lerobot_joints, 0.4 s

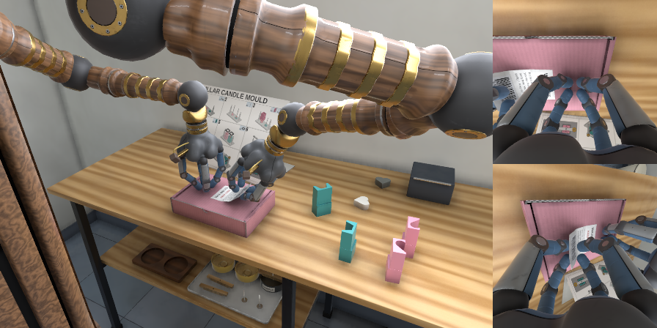R joints 68 77 -122 122 81 -43 7, 490 -147 891, 1 55 -84, 72 58 39, 23, tips 0 -23 177, 19 0 177, 0 20 177, -21 0 177. L joints 30 63 -106 115 57 -87 43, 492 -9 872, 3 -1 -100, -69 72 -2, 18, tips 0 18 179, 18 0 179, 0 -19 179, -19 0 179. Torso joints 428. Base. Camera -242 -589 1425, 76 44 -47, 48 -87 -4
{"right_j1.pos": 67.7, "right_j2.pos": 76.7, "right_j3.pos": -122.1, "right_j4.pos": 121.5, "right_j5.pos": 81.4, "right_j6.pos": -42.7, "right_j7.pos": 6.9, "right_grip.pos": 12, "right_thumb_x.pos": 0.0, "right_thumb_y.pos": -22.8, "right_thumb_z.pos": 177.3, "right_index_x.pos": 19.5, "right_index_y.pos": 0.1, "right_index_z.pos": 176.9, "right_middle_x.pos": -0.1, "right_middle_y.pos": 19.9, "right_middle_z.pos": 176.7, "right_ring_x.pos": -21.5, "right_ring_y.pos": -0.2, "right_ring_z.pos": 176.7, "left_j1.pos": 30.3, "left_j2.pos": 63.1, "left_j3.pos": -106.4, "left_j4.pos": 114.9, "left_j5.pos": 57.3, "left_j6.pos": -87.4, "left_j7.pos": 43.2, "left_grip.pos": 9, "left_thumb_x.pos": 0.0, "left_thumb_y.pos": 18.2, "left_thumb_z.pos": 178.7, "left_index_x.pos": 18.2, "left_index_y.pos": -0.3, "left_index_z.pos": 178.9, "left_middle_x.pos": 0.2, "left_middle_y.pos": -18.9, "left_middle_z.pos": 178.8, "left_ring_x.pos": -18.5, "left_ring_y.pos": 0.0, "left_ring_z.pos": 178.7, "t1.pos": 427.8, "forward.pos": 0.0, "left.pos": 0.0, "turn_left.pos": 0.0}

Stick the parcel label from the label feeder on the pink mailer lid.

{"right_j1.pos": 70.5, "right_j2.pos": 75.2, "right_j3.pos": -121.8, "right_j4.pos": 121.0, "right_j5.pos": 86.6, "right_j6.pos": -41.0, "right_j7.pos": -0.1, "right_grip.pos": 12, "right_thumb_x.pos": 0.0, "right_thumb_y.pos": -22.5, "right_thumb_z.pos": 176.7, "right_index_x.pos": 18.9, "right_index_y.pos": 0.1, "right_index_z.pos": 176.4, "right_middle_x.pos": -0.1, "right_middle_y.pos": 19.3, "right_middle_z.pos": 176.2, "right_ring_x.pos": -20.9, "right_ring_y.pos": 0.0, "right_ring_z.pos": 176.9, "left_j1.pos": 31.0, "left_j2.pos": 63.6, "left_j3.pos": -106.2, "left_j4.pos": 116.0, "left_j5.pos": 57.6, "left_j6.pos": -88.1, "left_j7.pos": 43.2, "left_grip.pos": 11, "left_thumb_x.pos": 0.0, "left_thumb_y.pos": 21.2, "left_thumb_z.pos": 179.7, "left_index_x.pos": 18.4, "left_index_y.pos": -0.7, "left_index_z.pos": 179.8, "left_middle_x.pos": -0.5, "left_middle_y.pos": -19.0, "left_middle_z.pos": 178.8, "left_ring_x.pos": -18.9, "left_ring_y.pos": 0.6, "left_ring_z.pos": 179.5, "t1.pos": 427.5, "forward.pos": -0.1, "left.pos": 0.1, "turn_left.pos": 0.0}
